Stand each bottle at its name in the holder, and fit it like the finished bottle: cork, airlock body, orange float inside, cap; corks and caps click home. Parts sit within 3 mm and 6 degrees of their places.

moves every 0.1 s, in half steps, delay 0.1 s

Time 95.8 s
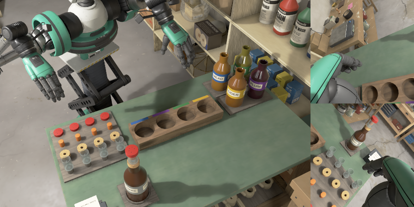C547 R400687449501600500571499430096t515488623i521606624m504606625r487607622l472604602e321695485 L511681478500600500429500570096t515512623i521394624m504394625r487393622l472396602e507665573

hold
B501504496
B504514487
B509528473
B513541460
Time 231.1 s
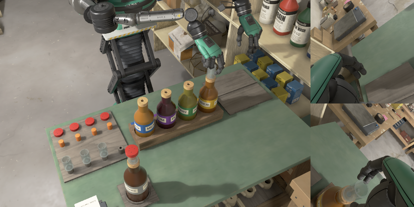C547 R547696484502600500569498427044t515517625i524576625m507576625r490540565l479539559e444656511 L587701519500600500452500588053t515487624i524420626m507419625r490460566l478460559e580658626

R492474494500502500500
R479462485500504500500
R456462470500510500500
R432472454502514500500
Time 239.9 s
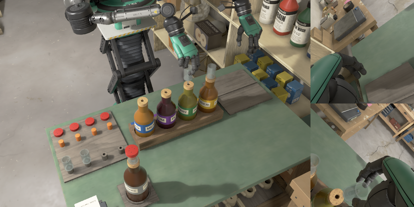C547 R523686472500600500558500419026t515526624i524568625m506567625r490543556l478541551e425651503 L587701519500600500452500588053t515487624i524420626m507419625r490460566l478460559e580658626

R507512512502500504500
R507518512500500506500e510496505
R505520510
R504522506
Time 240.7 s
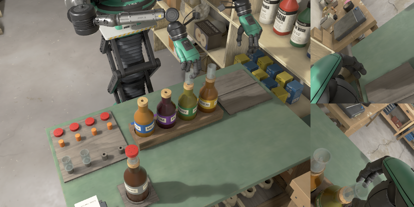C547 R524694474497600500558502419026t515526624i524568625m506567625r490543556l478541551e426654504 L587701519500600500452500588053t515487624i524420626m507419625r490460566l478460559e580658626

R500512500
R500504500
hold
hold
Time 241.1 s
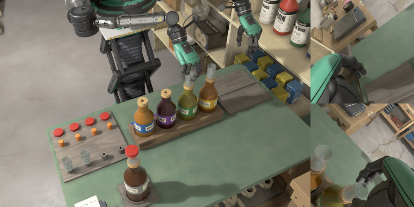C547 R524696474497600500558502419027t514525624i524568625m506567625r490543556l478541551e426654503 L587701519500600500452500588053t515487624i524420626m507419625r490460566l478460559e580658626

R500502500t500506499i500497500m500497499
Rt500499500i500499500m500499500
Ri500501500m500501500
Rt500499500i500502500m500502500
Rt500498500i500503500m500503500
Rt500497500i500503500m500503500
Rt500494500i500506500m500507500r500498504l500499503
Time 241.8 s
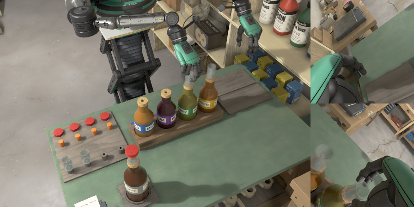C547 R524696474496600500558502419033t514523624i524571625m506570625r490543556l478541551e426655503 L587701519500600500452500588053t515487624i524420626m507419625r490460566l478460559e580658626

Rr500499503
Rt501496500r500498507l501498506
hold
Rr500500504l500500503
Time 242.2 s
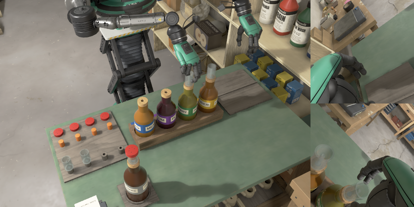C547 R524696474497600500558502419043t515518624i524576625m506576625r490541562l478539556e426655503 L587701519500600500452500588053t515487624i524420626m507419625r490460566l478460559e580658626

Rr500500502l500500502
Rr500500502
hold
Rr500500502l501500501
Rl501500501
Rm501500500
R500498500r500499500
R500490500
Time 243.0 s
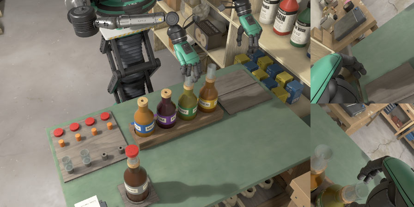C547 R524696474497600500558502419044t515517624i524576625m506576625r490541566l479539559e426655503 L587701519500600500452500588053t515487624i524420626m507419625r490460566l478460559e580658626

R498480498
R485470489500504500500
R469468476500508500500
R444478457500512500500
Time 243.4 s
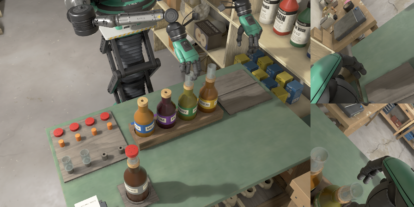C547 R523692473497600500557502418044t515517624i524576625m507576625r490540566l479539559e426653503 L587701519500600500452500588053t515487624i524420626m507419625r490460566l478460559e580658626

R425492444500514500500e443496487
R407508437500516500500e427502486
R401516437500514498500e423508488
R399524439500514500500e416516494
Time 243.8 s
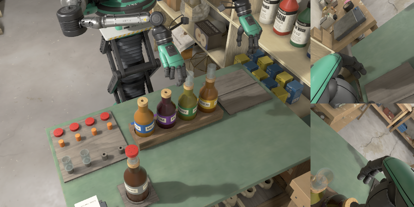C547 R505692461497600500548502412044t515517624i524576625m507576625r490540566l479539559e411653501 L587701519500600500452500588053t515487624i524420626m507419625r490460566l478460559e580658626

R399528443500512500500e420512498
R401534445500512500500
R401534445500512500500
R401536445500512500500
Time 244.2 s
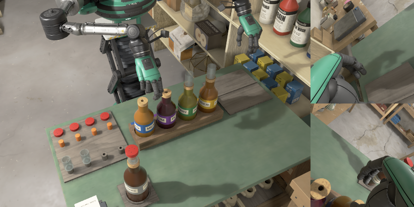C547 R488697451498600500541501409044t515517624i524576625m507576625r490540566l479539559e399655501 L587701519500600500452500588053t515487624i524420626m507419625r490460566l478460559e580658626

R401538447500512500500
R401540447500510500500
R401542449500510500500e443512515
R401542447500510500500
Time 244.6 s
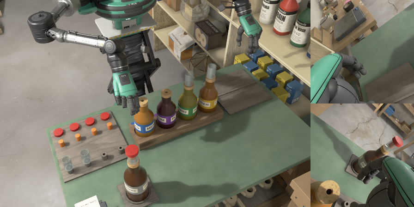C547 R465706439498600501533501406044t515517624i524576625m507576625r490540566l479539559e383660504 L587701519500600500452500588053t515487624i524420626m507419625r490460566l478460559e580658626

R403544449500512500500
R405548449500512500500
R405550449498512498500
R406552451498512498500
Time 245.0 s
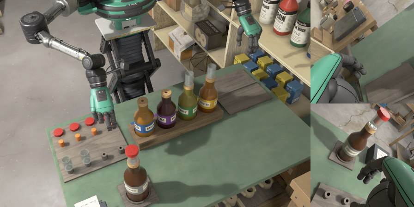C547 R446715429499600501526501403044t515517624i524576625m507576625r490540566l479539559e374664508 L587701519500600500452500588053t515487624i524420626m507419625r490460566l478460559e580658626

R406554451500512500500e475510515
R414554453500512500500
R424550458498510500500
R445540471498508500500
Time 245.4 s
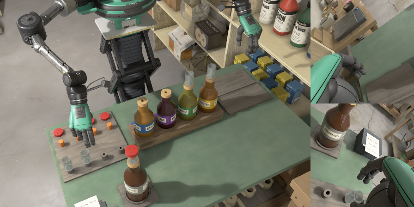C547 R430725421500600501519501402044t515517624i524576625m507576625r490540566l479539559e371665509 L587700519500600500452500588053t515487624i524420626m507419625r490460566l478460559e580657626

R465524482500506500500
R484510491500504500500
hold
hold
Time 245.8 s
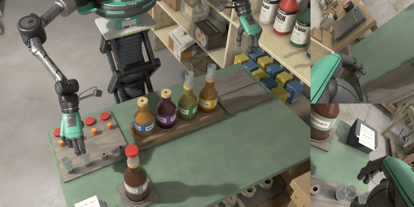C547 R424729417500600501515501401044t515517624i524576625m507576625r490540566l479539559e371668510 L587701519500600500452500588053t515487624i524420626m507419625r490460566l478460559e580657626

hold
hold
R500514498
R500528496
R502544496
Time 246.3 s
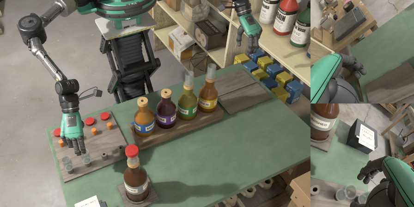C547 R424731417500600500515500401044t515517624i524576625m507576625r490540566l479539559e372669510 L587701519500600500452500588053t515487624i524420626m507419625r490460566l478460559e580657626

R502548498t500502500i500498500m500498500
R500544500t500505500
R500532500t500502500
R498516500
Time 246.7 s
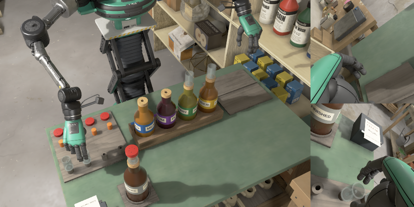C547 R424740417500600501515501401039t515520624i524574625m507574625r490540566l479539559e374672509 L587701519500600500452500588053t515487624i524420626m507419625r490460566l478460559e580657626

hold
hold
Rt500502500i500497500m500497500
Rt500504500i500495500m500495500
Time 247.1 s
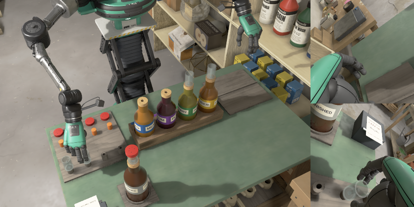C547 R424741417500600500515500401039t515520624i524574625m507574625r490540566l479539559e374672509 L587701519500600500452500588053t515487624i524420626m507419625r490460566l478460559e580657626

Rt500504500i500495500m500495500
Rt500504500i500495500m500495500
Rt500504500i500495500m500495500
Rt500501500i500499500m500495500
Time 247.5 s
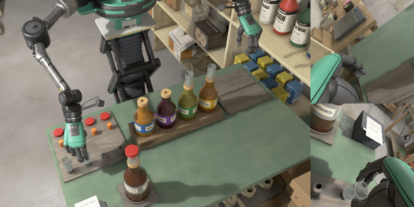C547 R424741416500600500515500401029t515523624i524568626m507567625r490540566l479539559e374672509 L587701519500600500452500588053t515487624i524420626m507419625r490460566l478460559e580657626

Ri500499500m500499500
Rt500506499i499497499m500498499
Rt501512497i499494498m499496498r500500497l500500498
Rt501512497
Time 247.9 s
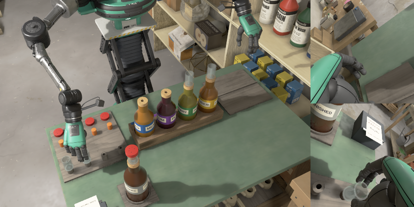C547 R424741416500600500515500401028t515524624i524568625m507567626r490540566l479539559e374672509 L587701519500600500452500588053t515487624i524420626m507419625r490460566l478460559e580657626

Rt501512497i499494499m500495498r500500497l501500497
Rm500494498r500500497
Ri499493499r500500497l501501498
Rr500500497l500500498
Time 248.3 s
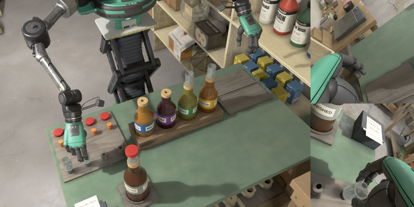C547 R424741416500600500515500401027t515525624i524567626m506566625r490540561l479540556e374672509 L587701519500600500452500588053t515487624i524420626m507419625r490460566l478460559e580657626

Rt500512498r500500497l500500498
Rl500500498
R500496500t500513497i499493498r500501497l500501498
R500490500l500501498
R500478500
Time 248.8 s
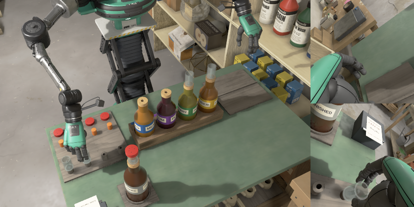C547 R424741416500600500515500401026t515525624i524567625m506566625r491540558l479540553e374672509 L587701519500600500452500588053t515487624i524420626m507419625r490460566l478460559e580657626

R502464502
R508448504500498500500t501513497r499501499l500501499e492476500
R522434509
R539424520500494500500
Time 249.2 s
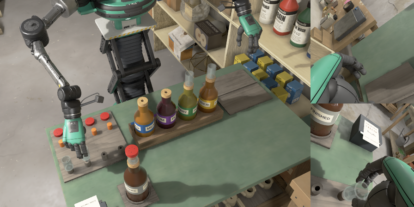C547 R425733417500600500516500401026t515525624i524567625m506566625r490541557l478541551e372668509 L587701519500600500452500588053t515487624i524420626m507419625r490460566l478460559e580658626

R557416529500492500500r500502499
R566412536500490500500
R574412540502492500500
R580414542502492500500
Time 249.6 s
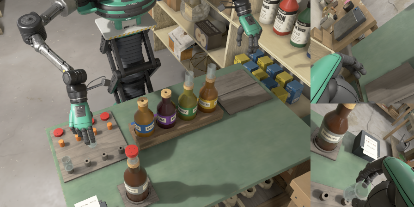C547 R436717423500600500521500402026t515525624i524567625m506566625r490543556l478542551e373664509 L587701519500600500452500588053t515487624i524420626m507419625r490460566l478460559e580658626

R584420544500490500500e529470486
R586424547500490500500e529468488
R586426549500490500500
R587432551502490500500
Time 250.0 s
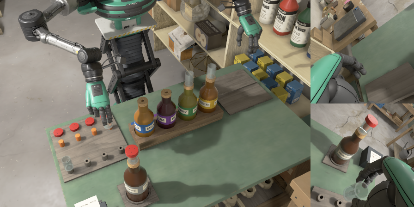C547 R453701432500600500527500404026t515525624i524567625m506566625r490543556l478542551e378658506 L587701519500600500452500588053t515487624i524420626m507419625r490460566l478460559e580658626

R591432553502490500500
R593442555500490500500
R595448559500490500500e555472489
R597458561500490498500
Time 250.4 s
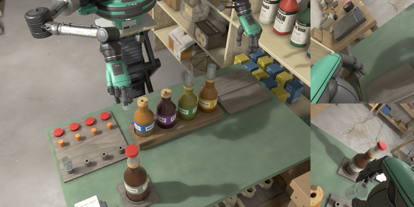C547 R471689442499600500534500406026t515525624i524567625m506566625r490543556l478542551e389653503 L587701519500600500452500588053t515487624i524420626m507419625r490460566l478460559e580658626

R599468563500488498500
R595486563500488500500
R589500561500488500500
R571510552502490500500e546494498
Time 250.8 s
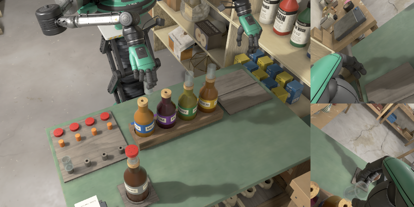C547 R490683454499600500541500409026t515525624i524567625m506566625r490543556l478542551e401651501 L587701519500600500452500588053t515487624i524420626m507419625r490460566l478460559e580658626

R548512537
R525508519500496498500
R510504509
hold
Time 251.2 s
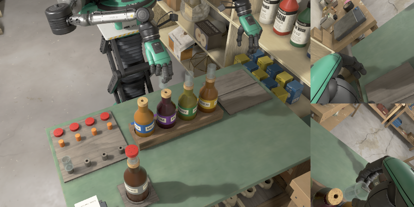C547 R500686461500600500545500411026t515525624i524567625m506566625r490543556l478542551e406651501 L587701519500600500452500588053t515487624i524420626m507419625r490460566l478460559e580658626

R498498500500500500500
R500500500
hold
R502502502
